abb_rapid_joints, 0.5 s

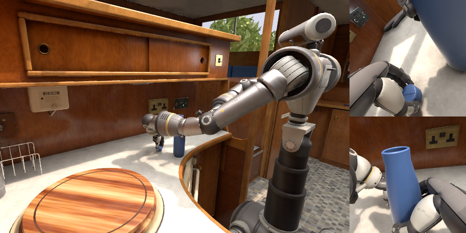R joints 76 -18 -117 73 -164 58 -17, 479 320 998, 20 72 -67, 97 -26 0, 49, tips 13 9 104, 18 69 105, 3 71 105, -11 72 102, -23 67 92. L joints 39 31 -8 46 66 -80 -82, 579 370 904, 0 0 -100, -47 88 0, 26, tips 13 -19 104, 20 -58 106, 5 -58 106, -8 -35 48, -18 -34 43. Torso joints 350. Camera -211 991 1345, 71 -66 -25, -67 -74 4
T_ROB_R: MoveAbsJ [76.2,-18.0,-117.0,73.2,-163.9,58.1,-17.3], vmax, fine, tool0;
T_ROB_R: g_MoveTo 48.8;
T_ROB_R: Set_thumb [13.1,8.8,104.5];
T_ROB_R: Set_index [18.2,69.2,105.4];
T_ROB_R: Set_middle [3.4,71.1,105.1];
T_ROB_R: Set_ring [-10.8,72.3,102.3];
T_ROB_R: Set_little [-23.4,66.6,91.9];
T_ROB_L: MoveAbsJ [39.0,31.2,-7.9,46.4,66.0,-79.9,-81.9], vmax, fine, tool0;
T_ROB_L: g_MoveTo 26.4;
T_ROB_L: Set_thumb [12.6,-19.0,104.4];
T_ROB_L: Set_index [19.9,-57.8,105.5];
T_ROB_L: Set_middle [5.1,-58.3,105.7];
T_ROB_L: Set_ring [-8.4,-34.8,47.7];
T_ROB_L: Set_little [-18.2,-34.3,43.3];
Set_torso [350.2];

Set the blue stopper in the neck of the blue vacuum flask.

T_ROB_R: g_MoveTo 33.8;
T_ROB_R: Set_thumb [15.1,39.7,97.5];
T_ROB_R: Set_index [17.2,53.4,103.3];
T_ROB_R: Set_middle [3.4,62.3,104.1];
T_ROB_R: Set_ring [-9.9,67.5,102.3];
T_ROB_R: Set_little [-23.4,66.5,91.9];
T_ROB_L: MoveAbsJ [30.1,37.6,-1.7,75.9,64.7,-84.8,-51.9], vmax, fine, tool0;
T_ROB_L: g_MoveTo 11.1;
T_ROB_L: Set_thumb [14.6,-48.9,93.4];
T_ROB_L: Set_index [17.7,-42.8,100.5];
T_ROB_L: Set_middle [4.3,-42.3,98.7];
T_ROB_L: Set_ring [-8.3,-35.8,46.7];
T_ROB_L: Set_little [-17.9,-34.1,43.5];
